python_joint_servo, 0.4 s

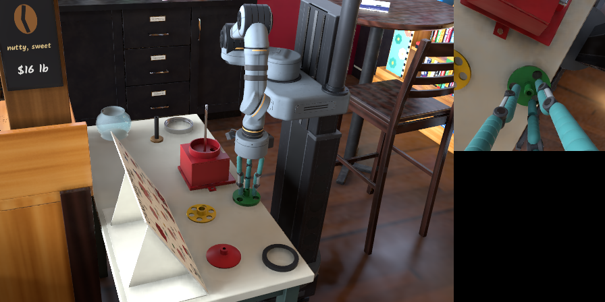R joints 36 -113 55 107 -4 20 -86, 269 258 37, 0 1 -100, -39 -92 0, 34. Torso joints 792. Camera 845 1410 920, -34 -79 -50, -93 36 6
arm.servo_j([0.631, -1.966, 0.965, 1.875, -0.071, 0.343, -1.503])
arm.gripper.move(0.034)
torso.move(0.792)

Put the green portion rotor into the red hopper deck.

arm.servo_j([0.630, -1.965, 0.966, 1.874, -0.070, 0.343, -1.504])
arm.gripper.move(0.010)
